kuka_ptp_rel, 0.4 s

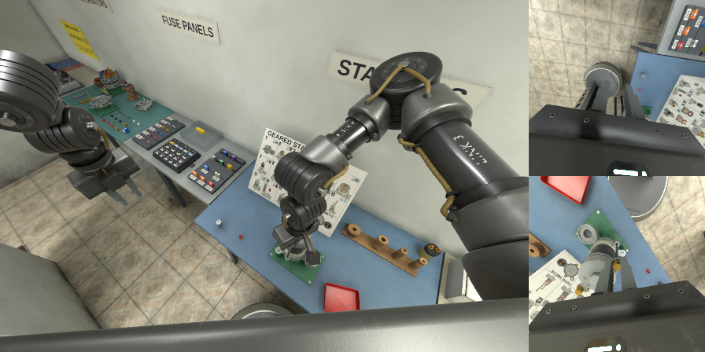R joints 95 6 -118 132 -65 -13 5, 326 -97 212, -1 0 -100, -44 90 1, 13. L joints -46 140 37 129 -54 12 34, 419 320 356, 0 0 -100, 72 -69 0, 26. Torso joints 941. Base. Camera 125 -5 780, 62 -4 -78, -6 -100 0

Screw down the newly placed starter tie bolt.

R: PTP_REL {A1 -0.28, A2 0.28, A3 0.34, A4 0.22, A5 -0.42, A6 -0.13, A7 16.47}
R: GRIP(0.1)
L: PTP_REL {A1 0.05, A2 0.03, A3 0.04, A4 0.12, A5 -0.01, A6 -0.01, A7 0.13}
